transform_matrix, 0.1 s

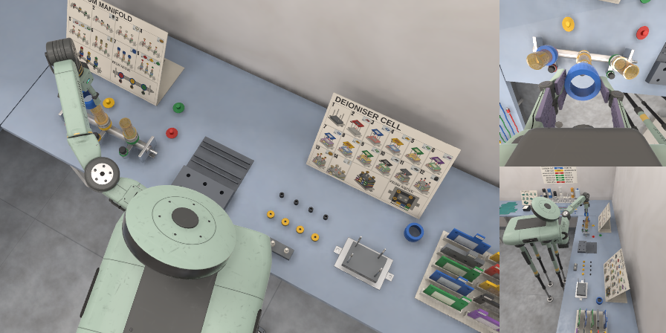R 586 508 251, 0 0 -100, -14 -99 0, 55. Base. Camera -153 -246 1771, 38 12 -92, 25 -97 -2
matrix: 0.990 -0.143 -0.001 0.586 -0.143 -0.990 -0.002 0.508 0.000 0.002 -1.000 0.251; gripper: 0.055
base: 0.000 0.000 0.000

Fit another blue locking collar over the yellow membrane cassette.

matrix: 0.990 -0.143 0.000 0.587 -0.143 -0.990 -0.002 0.506 0.000 0.002 -1.000 0.248; gripper: 0.045
